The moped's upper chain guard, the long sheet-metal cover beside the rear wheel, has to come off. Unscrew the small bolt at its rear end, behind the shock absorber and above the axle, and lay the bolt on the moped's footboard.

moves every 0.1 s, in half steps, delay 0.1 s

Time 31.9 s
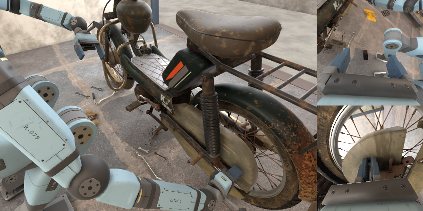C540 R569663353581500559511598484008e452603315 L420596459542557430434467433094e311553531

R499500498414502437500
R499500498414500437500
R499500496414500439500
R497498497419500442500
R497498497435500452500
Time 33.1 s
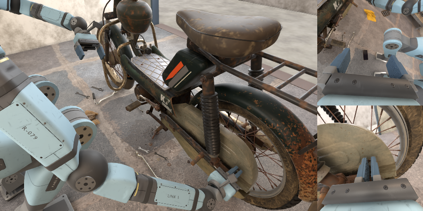C540 R569663353581500559558511419008e450605320 L420596459542557430434467433094e311553531

hold
R500500500500500500508
hold
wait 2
R500498500502500501500
R499498498520500513500
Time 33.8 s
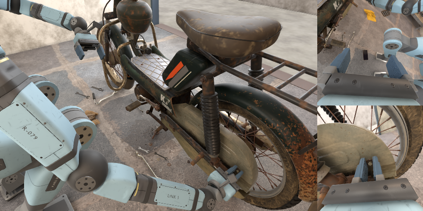C540 R569663353581500558558514420016e450605320 L420596459542557430434467433094e311553531

R499500498541500528500
R500500500562500543500
R501500502578498555500
R502500501583498560500
R502500501584500562500
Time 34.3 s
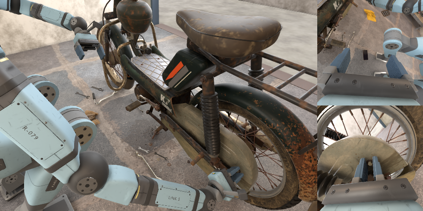C540 R570663353581500559539575447016e452604317 L420596459542557430434467433094e311553531

R501500502586500561500
R498500501586500561500
R500500500586500561500
R502500499586500561500
R500500500586500563500
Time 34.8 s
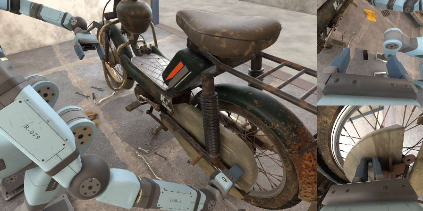C540 R570663353581499559484596523016e453603314 L420596459542557430434467433094e311553531

R498500501586500563500
R500500500586500561500
R501500502586498561500
R501500502586498561500
R500500500586500561500
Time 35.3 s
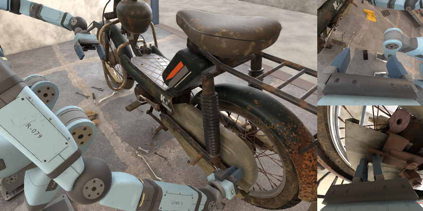C540 R570663353581500559442519579016e455601310 L420596459542557430434467433094e311553531

R500500500586500561500
R500500500586500561500
R502500499586500561500
R500500500586500561500
R500500500586498561500
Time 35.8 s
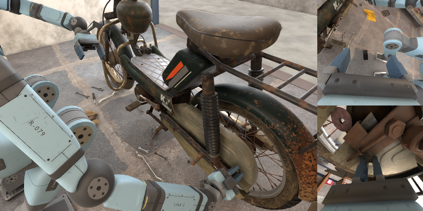C540 R570663353581500558456434561016e458599308 L420596459542557430434467433094e311553531

R501500502586498561500
R501500502586500561500
R501500502586500561500
R500500500586500561500
R500498500583500560500
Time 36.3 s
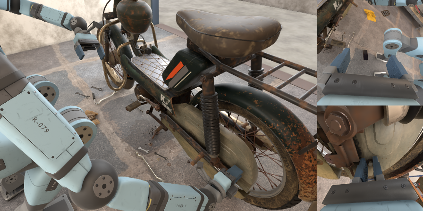C540 R570663353581500559508401488016e460596306 L420596459542557430434467433094e311553531

R500498500570500549500
R501500502552500535500
R501500502529500521500
hold
hold
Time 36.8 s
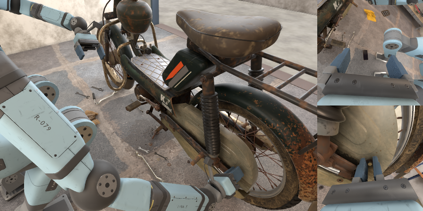C540 R570663353581500558535420451016e461595305 L420596459542557430434467433094e311553531

R500500500500498500491
hold
hold
hold
R502500499500502500497
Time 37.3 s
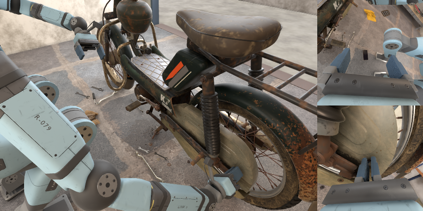C540 R569663353581500559536420452009e462595305 L420596459542557430434467433094e311553531

hold
R502500499498500499500
R502500499484500488500
R502500499466500474500
R502500499442500458500
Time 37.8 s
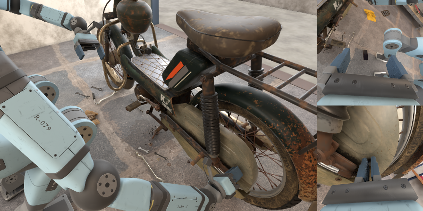C540 R569663353581500559524409467008e461595305 L420596459542557430434467433094e311553531

R500500500422500445500
R500500500414502439500
R500500500414500437500
R500500500414500437500
R502500499414500437500
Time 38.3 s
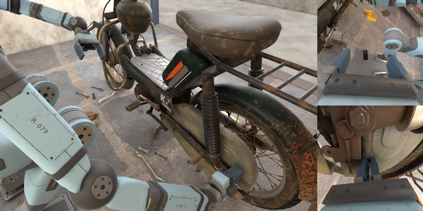C540 R569663353581500559468416543008e459598307 L420596459542557430434467433094e311553531

R502500499414502439500
R502500499414502439500
R500500500414500437500
R502500499414500437500
R502500499414502439500
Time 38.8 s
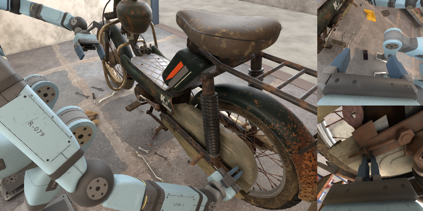C540 R569663353581499559441491580008e456600309 L420596459542557430434467433094e311553531

R502500499414502439500
R502500499414500439500
R502500499414500439500
R502500499414502437500
R502500499414502437500
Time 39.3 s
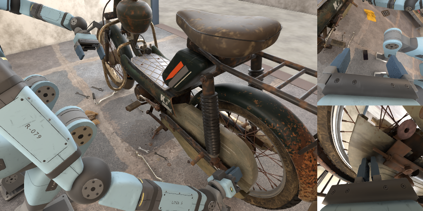C540 R569663353581500559464579549008e454602312 L420596459542557430434467433094e311553531

R502500499414502439500
R502500499414500439500
R502500499414500437500
R502500499414502437500
R500500500414502439500
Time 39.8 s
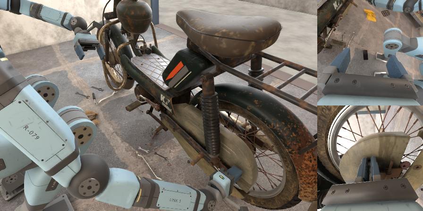C540 R569663353581500559521594472008e452604316 L420596459542557430434467433094e311553531

R499500498414500439500
R499500498414500439500
R499500498416500438500
R497500497430500449500
R497500497450502462500
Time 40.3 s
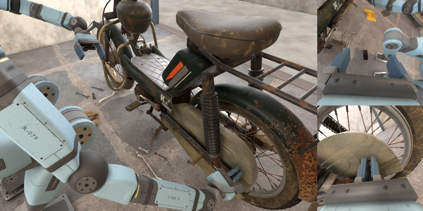C540 R569663353581500559558521421008e450605319 L421596459542557430434467433094e311553531

R497500497474502480500
R497500497490500494500
hold
hold
R500500500500500500500
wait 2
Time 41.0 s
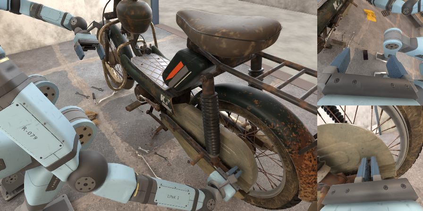C540 R569663353581500559559511420008e450605320 L420596459542557430434467433094e311553531

hold
R500500500500500500508
hold
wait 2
R500500500507500504500
R499500498526500518500
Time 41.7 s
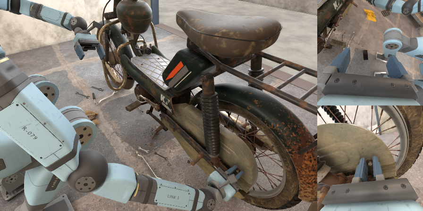C540 R569663353581500559558512420016e450605320 L420596459542557430434467433094e311553531

R499500498547500533500
R500500500565500548500
R503500503578500557500
R502498501585500559500
R502498499586500561500
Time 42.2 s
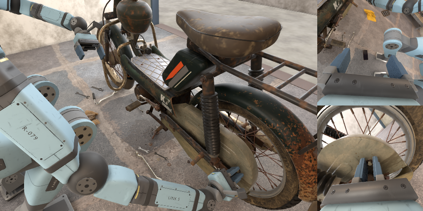C540 R570663353581500559541572444017e452604317 L420596459542557430434467433094e311553531

R500500500586500563500
R501500502586500561500
R501500502586500561500
R500500500586500561500
R500500500586500561500
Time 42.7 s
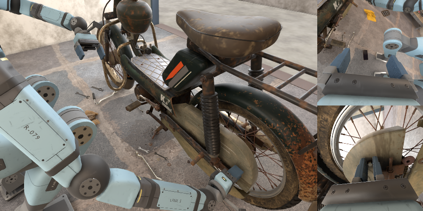C540 R570663353581500559486597520016e453603313 L420596459542557430434467433094e311553531

R500502500586500561500
R500500500586498561500
R500500500586498561500
R500500500586500563500
R500500500586500563500
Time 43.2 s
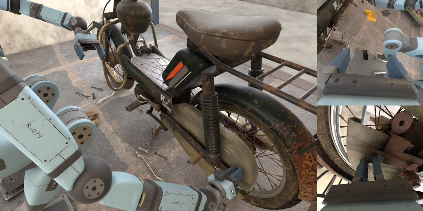C540 R569663353581500559444532577016e455601310 L420596459542557430434467433094e311553531

R500500500586500561500
R500500500586500561500
R500500500586500561500
R500500500586500561500
R499500502586498561500
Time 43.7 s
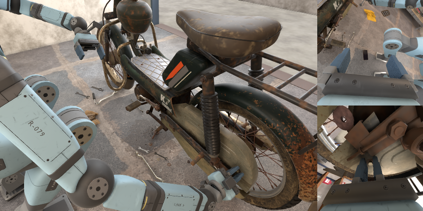C540 R570663353581500558455437563017e458598307 L420596459542557430434467433094e311553531

R501500502586498561500
R502500499586500561500
R500500500586500561500
R501500502586500561500
R500498500580500556500
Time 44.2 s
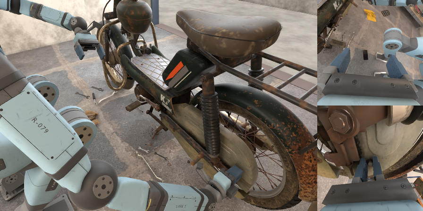C540 R570663353581500559512402483016e461596306 L420596459542557430434467433094e311553531

R500498500564500544500
R501500502544500531500
R501500502521500517500
hold
R500500500
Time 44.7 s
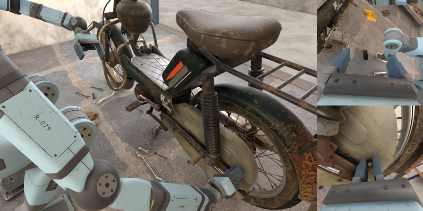C540 R570663353581500558535420451016e461595304 L420596459542557430434467433094e311553531

R500500500499498498490
hold
R500500500500500500500
hold
R502500499495500497500
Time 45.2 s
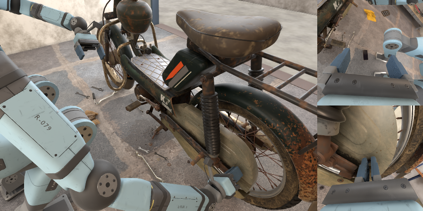C540 R569663353581500559535420451009e462595305 L420596459542557430434467433094e311553531

R502500499479500485497
R502500499458500470500
R502500499435500454500
R502500499419502442500
R502500499414502437500
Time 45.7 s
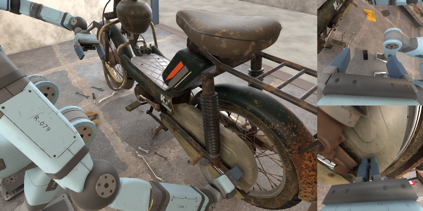C540 R569663353581500559510402485008e460596306 L420596459542557430434467433094e311553531

R502500499412500438500
R502500499412500438500
R502500499414502437500
R502500499414502439500
R502500499412502440500
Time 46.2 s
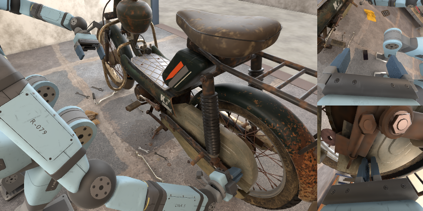C540 R569663353581499559456432559008e458599308 L420596459542557430434467433094e311553531

R502500499412500438500
R502500499414500437500
R502500499414502437500
R502500499414502437500
R500500500414502437500
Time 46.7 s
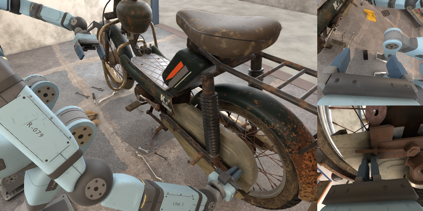C540 R569663353581500559443527578008e455601310 L420596459542557430434467433094e311553531

R500500500414502437500
R500500500414500439500
R500500500414500439500
R500500500414502437500
R500500500414502437500
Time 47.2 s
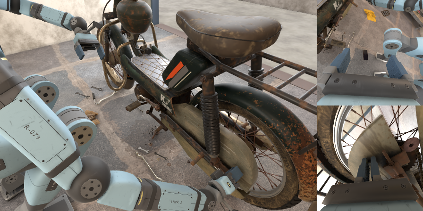C540 R569663353581500559483596523008e453603314 L420596459542557430434467433094e311553531

R500500500414500439500
R500500500414500439500
R500500500414500437500
R499500498414500437500
R498500499414500439500
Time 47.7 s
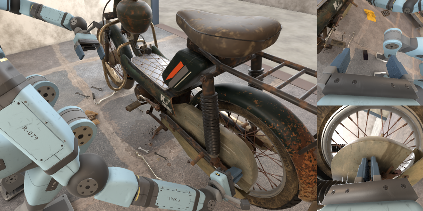C540 R569663353581500559543568441008e451605317 L420596459542557430434467433094e311553531

R497500497420500444500
R497500497437500453500
R497500497457500466500
R497500497479500483500
hold
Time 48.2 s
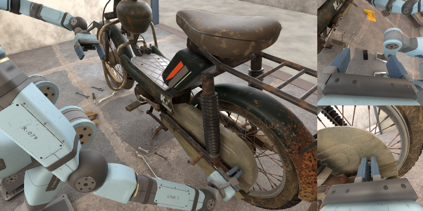C540 R569663353581500559558513420008e450605320 L421596459542557430434467433094e311553531

hold
R500500500500500500500
hold
hold
hold
R500500500500500500508
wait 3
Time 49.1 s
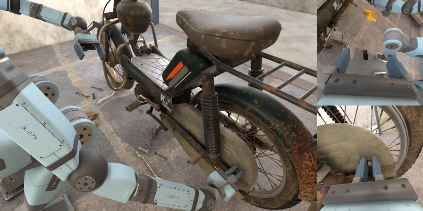C540 R569663353581500559558511420016e450605320 L420596459542557430434467433094e311553531

R500500500505500503500
R500500500521500515500
R499500498540500530500
R501500498562500545500
R502500501578500555500
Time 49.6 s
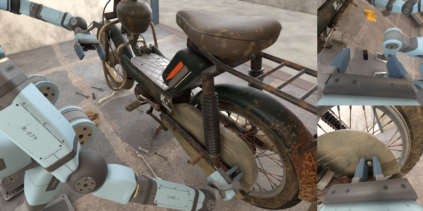C540 R569663353581500559552546428016e451605318 L420596459542557430434467433094e311553531

R501500504585500559500
R500500500586500561500
R500500500586500561500
R501498502586500561500
R500500500586498561500
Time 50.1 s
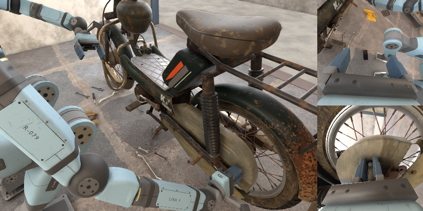C540 R569663353581500559500600500016e452604315 L420596459542557430434467433094e311553531

R500500500586498561500
R500500500586500561500
R500500500586500563500
R500500500586500563500
R500500500586500561500
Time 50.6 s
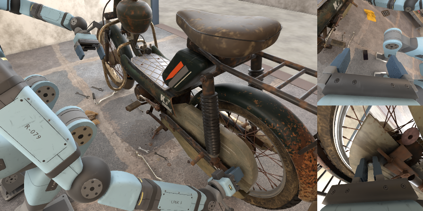C540 R570663353581500558454562564016e454602311 L420596459542557430434467433094e311553531

R501500502586500561500
R500500500586498561500
R500500500586498561500
R500500500586500561500
R500500500586500561500
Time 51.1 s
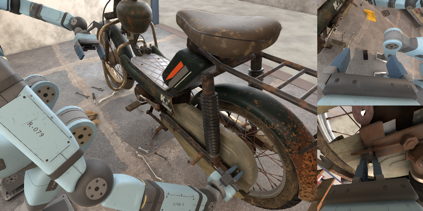C540 R569663353581500559447458573016e457599308 L420596459542557430434467433094e311553531

R500500500586500561500
R500500500586500561500
R500500500586500561500
R500500500586498561500
R500500500586498561500
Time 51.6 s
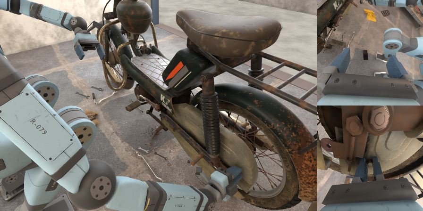C540 R569663353581500559486403518016e459597306 L420596459542557430434467433094e311553531

R501500502586500561500
R502498499583500560500
R500498500567500547500
R500500500547500535500
R501502502526500520500
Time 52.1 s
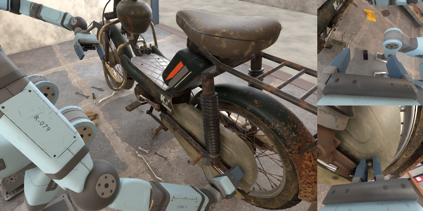C540 R569663353581500559533417454016e461595305 L420596459542557430434467433094e311553531

hold
hold
R500500500500500500491
hold
hold
R500500500499500498497
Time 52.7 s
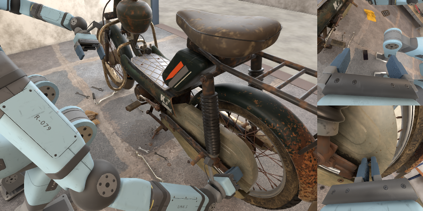C540 R569663353581500559535420451009e462595305 L420596459542557430434467433094e311553531

R500500500495500497500
R500500500482500486500
R500500500463500473500
R500500500440500457500
R500500500422500445500
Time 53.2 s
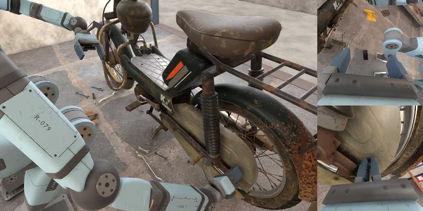C540 R569663353581499559522408469008e461596306 L420596459542557430434467433094e311553531

R500500500415500441500
R500500500414500439500
R500500500414500439500
R500500500414500439500
R500500500414500439500
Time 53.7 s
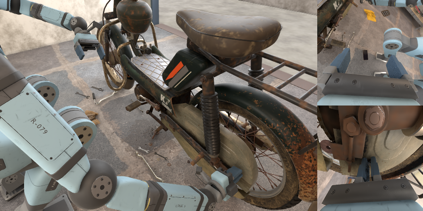C540 R569663353581500559467417545008e458598307 L420596459542557430434467433094e311553531

R500500500412500438500
R500500500414502437500
R500500500414502439500
R500500500414500439500
R500500500414500439500
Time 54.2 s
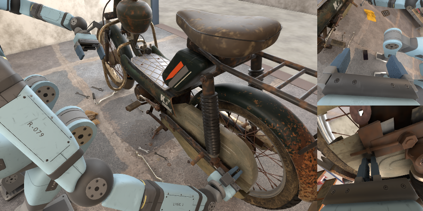C540 R569663353581500559441513580008e456600310 L420596459542557430434467433094e311553531

R500500500414502439500
R500500500414502439500
R499500498414500437500
R499500498414500437500
R499500498414502439500
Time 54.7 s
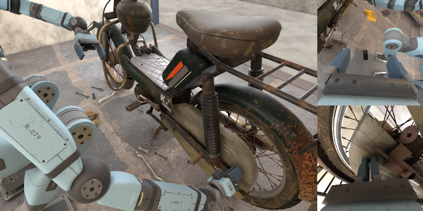C540 R569663353580500559470586541008e453602313 L421596459542557430434467433094e311553531

R499500498414502439500
R499500498414500437500
R499500498414500437500
R499500498416502438500
R499500498416502438500
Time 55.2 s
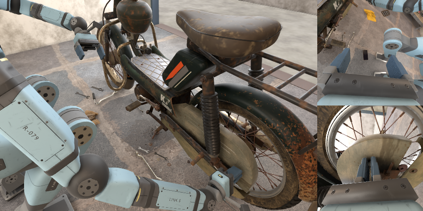C540 R569663353581500559527589463008e451604316 L420596459542557430434467433094e311553531

R499500496414500437500
R497500497417500440500
R497500497432500451500
R496498495452500464500
R495498495474500480500
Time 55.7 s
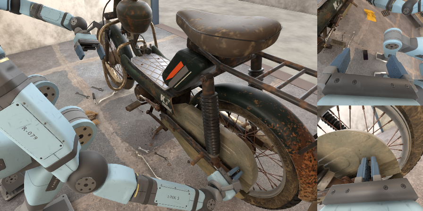C540 R569663353581500559558521421008e450605320 L421596459542557430434467433094e311553531

hold
hold
R500498500500500500500
hold
hold
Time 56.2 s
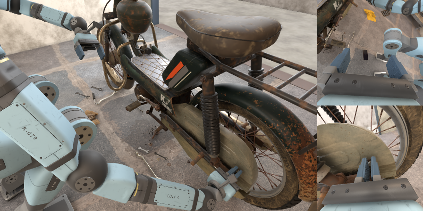C540 R569663353581501559558511419008e450606320 L420596459542557430434467433094e311553531

hold
R500500500500500500500
hold
hold
hold
R500500500500500500508
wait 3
